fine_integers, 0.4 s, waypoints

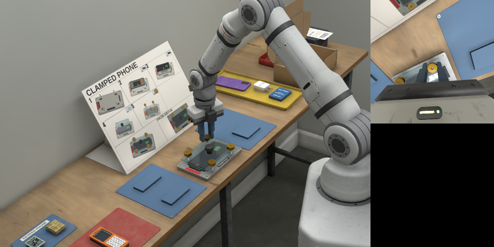R 522 -294 47, 1 0 -100, -70 -71 0, 23. Base. Camera 68 1346 1175, 26 -81 -53, -96 -26 -7
52155,-29393,4747,-29066,11909,-111,2336,0,0,0

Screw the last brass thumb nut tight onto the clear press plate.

52082,-29424,4737,-27314,15533,-110,1335,11,0,0
